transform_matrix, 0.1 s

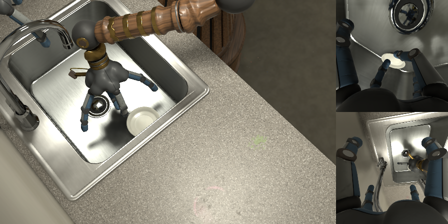R 729 -328 425, 0 0 -100, 0 100 0, 195, tips 0 -110 179, 109 0 179, 0 109 179, -109 0 179. L 711 -77 62, 31 30 -90, -65 -62 -44, 19, tips 0 19 179, 125 0 171, 0 -20 179, -125 0 171. Camera 1266 214 1342, -41 -10 -91, -20 98 -2
right matrix: -1.000 0.000 -0.003 0.729 0.000 1.000 0.000 -0.328 0.003 0.000 -1.000 0.425; gripper: 0.195; thumb: 0.000 -0.110 0.179; index: 0.109 0.000 0.179; middle: 0.000 0.109 0.179; ring: -0.109 0.000 0.179
left matrix: 0.693 -0.649 0.313 0.711 -0.721 -0.623 0.303 -0.077 -0.002 -0.436 -0.900 0.062; gripper: 0.019; thumb: 0.000 0.019 0.179; index: 0.125 0.000 0.171; middle: 0.000 -0.020 0.179; ring: -0.125 0.000 0.171

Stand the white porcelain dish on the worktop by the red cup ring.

right matrix: -1.000 0.000 -0.002 0.729 0.000 1.000 0.000 -0.328 0.002 0.000 -1.000 0.425
left matrix: 0.787 -0.557 0.267 0.708 -0.618 -0.707 0.345 -0.076 -0.003 -0.436 -0.900 0.062; gripper: 0.020; thumb: 0.000 0.020 0.179; index: 0.126 0.000 0.171; ring: -0.126 0.000 0.171
